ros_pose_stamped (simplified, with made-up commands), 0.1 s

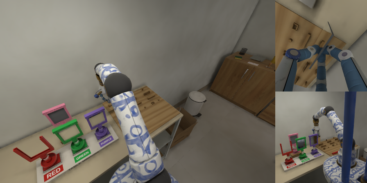R 620 -84 1023, -2 0 -100, 100 0 -2, 1, tips 0 -11 146, 6 4 146, -5 4 146. Base. Camera 9 101 1618, 62 -45 -65, -59 -81 0
pose: {position: {x: 0.6204, y: -0.0842, z: 1.0230}, orientation: {x: -0.707, y: -0.707, z: 0.006, w: 0.005}}
gripper: {position: 0.0008}
thumb: {thumb_x: 0.0000, thumb_y: -0.0113, thumb_z: 0.1463}
index: {index_x: 0.0062, index_y: 0.0038, index_z: 0.1460}
middle: {middle_x: -0.0054, middle_y: 0.0040, middle_z: 0.1457}
base: {forward: 0.0000, left: 0.0000, turn_left: 0.000}

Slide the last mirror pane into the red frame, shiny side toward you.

pose: {position: {x: 0.6205, y: -0.0837, z: 1.0231}, orientation: {x: -0.707, y: -0.707, z: 0.007, w: 0.005}}
gripper: {position: 0.0000}
thumb: {thumb_x: 0.0000, thumb_y: -0.0005, thumb_z: 0.1408}
index: {index_x: -0.0057, index_y: -0.0037, index_z: 0.1382}
middle: {middle_x: 0.0067, middle_y: -0.0041, middle_z: 0.1378}
base: {forward: 0.0007, left: 0.0441, turn_left: 0.001}
